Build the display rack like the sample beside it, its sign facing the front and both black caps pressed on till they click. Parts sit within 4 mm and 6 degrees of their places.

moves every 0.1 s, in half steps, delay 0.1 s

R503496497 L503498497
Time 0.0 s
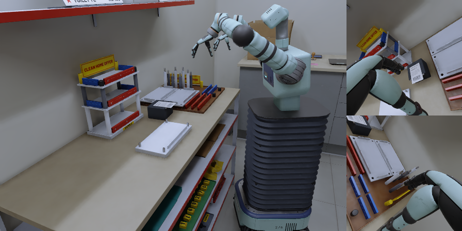C524 R579584705500600500400500504081t513490603i518589604m503590605e652581741 L535575612500600500600500496081t513510603i518411604m503410605e572541538

E508504
L502496498 E526512
E541519
E541519
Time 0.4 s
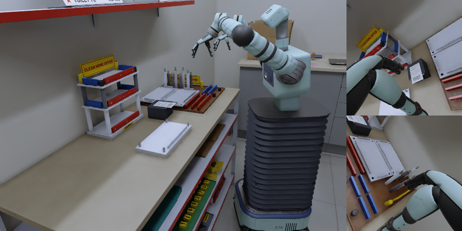C524 R579584705500600500400500504081t513490603i518589604m503590605e652581741 L535575612500600500600500496081t513510603i518411604m503410605e572541538

hold
hold
hold
hold
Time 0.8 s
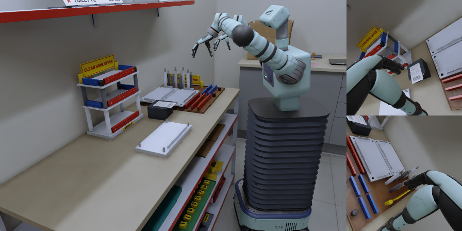C524 R579584705500600500400500504081t513490603i518589604m503590605e652581741 L535575612500600500600500496081t513510603i518411604m503410605e572541538

hold
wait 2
B500499497
B501498486
B503495471
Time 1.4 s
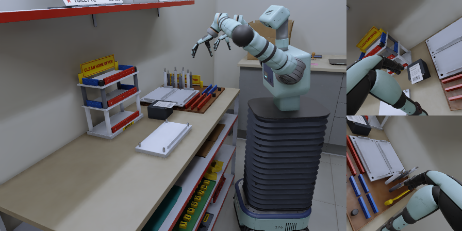C524 R580584706500600500400500504081t513490603i518589604m503590605e653581741 L535575613500600500600500496081t513510603i518411604m503410605e571541538

B504492456
B505489444
B505488436
R502498502 B505488433
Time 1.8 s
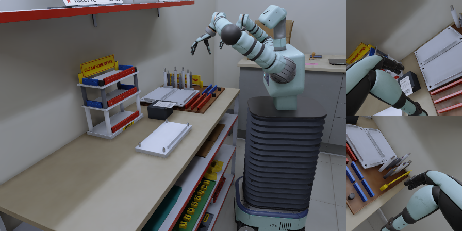C524 R594584720500600500402500519081t513490603i518589604m503590605e668581743 L536575634500600500598500481081t513510603i518411604m503410605e562541553

B505488434
B505489440
B504490449
B503493461
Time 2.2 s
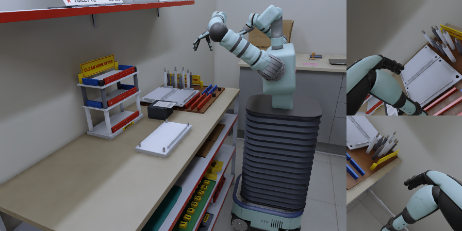C524 R615584734500600500407500538081t513490603i518589604m503590605e693581743 L542575662500600500593500462081t513510603i518411604m503410605e551541577

B502496476
hold
hold
hold
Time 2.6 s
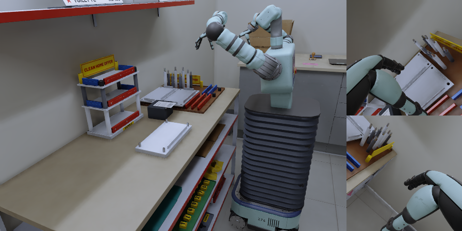C524 R622584738500600500410500543081t513490603i518589604m503590605e703581741 L545575670500600500590500457081t513510603i518411604m503410605e548541587

hold
hold
hold
hold
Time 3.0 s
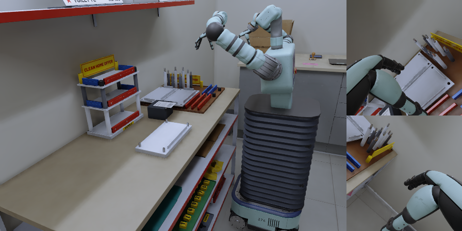C524 R622584738500600500410500543081t513490603i518589604m503590605e703581741 L545575670500600500590500457081t513510603i518411604m503410605e549541587

R498496501499498503500
R494494510498496505500
R490496520497494508500e492520506
R485496529497492512500e487534511
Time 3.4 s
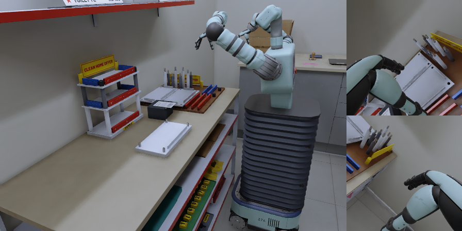C524 R621584740497600499409498541081t513490603i518589604m503590605e703582741 L545575670500600500590500457081t513510603i518411604m503410605e549541587

R479500539496490515500e485540511
R471502547497488517500e478542515
R462506549498486519500e469550515
R449512551500482522500e459556517
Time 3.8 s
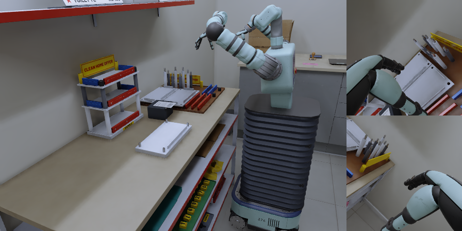C524 R615585750486599495406489533081t513490603i518589604m503590605e699590744 L545575670500600500590500457081t513510603i518411604m503410605e549541587

R435516553502478523500e447556519
R419520550504476522500e430552520
R400528541509474523500e416550520
R380528531512474521500e402542518
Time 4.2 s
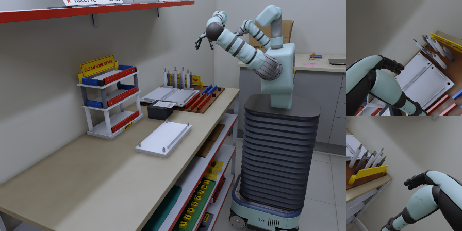C524 R598589761471595491405473516081t513490603i518589604m503590605e688601748 L545575670500600500590500457081t513510603i518411604m503410605e549541587

R364530521511478519500e384536513
R349532508506486513500
R338538495495496504500
R330542479485506496500
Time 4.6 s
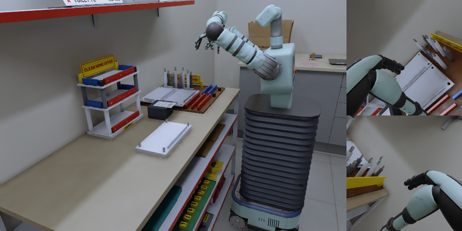C524 R566597766463593491407463501081t513490603i518589604m503590605e663608751 L545575670500600500590500457081t513510603i518411604m503410605e549541587

R325544459478516486500
R331538439479522479500
R346524423487524477500e359456446
R365508416499524479500e377444437
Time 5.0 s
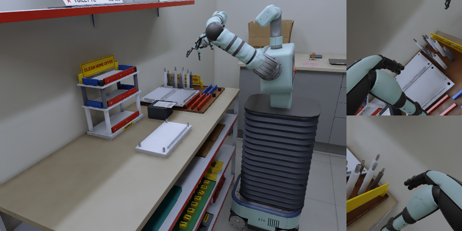C524 R529608756474594479404478517081t513490603i518589604m503590605e629605745 L545575670500600500590500457081t513510603i518411604m503410605e549541587

R389492420509524482500e392436432
R410476428516524488500e411434430
R430464441519524493500e427436431
R446458453521522497500e442442435
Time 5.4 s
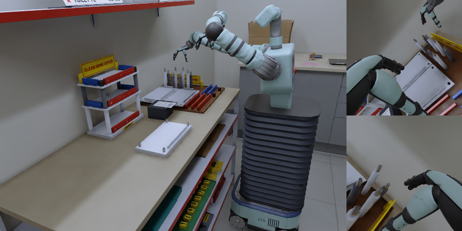C524 R505606740484598490406488532081t513490603i518589604m503590605e606591731 L545575670500600500590500457081t513510603i518411604m503410605e549541587

R460458464520518499500e456452441
R475462474516514501500e468462451
R485468483512510503500
R495480489508506503500
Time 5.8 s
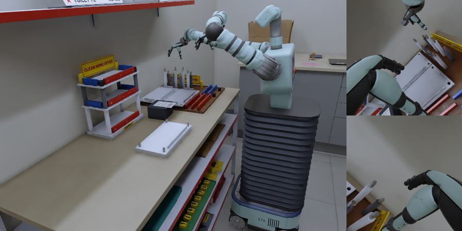C524 R497598734485599505410484541081t513490603i518589604m503590605e596580719 L545575670500600500590500457081t513510603i518411604m503410605e549541587

hold
hold
hold
hold
